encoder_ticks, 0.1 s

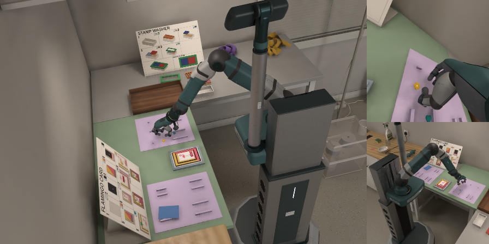R joints -62 49 102 -9 -2, 330 535 22, 3 0 -100, 44 90 1, 12, tips 18 28 107, 18 66 107, 6 44 74. Torso joints 670. Base. Camera -1077 608 1360, 74 -10 -67, -21 -97 -9
1343,2608,3211,1944,2021,12,18,28,107,18,66,107,6,44,74,670,0,0,2048

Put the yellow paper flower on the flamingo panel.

1338,2615,3216,1926,2020,13,18,27,107,18,66,107,7,44,73,670,0,0,2048
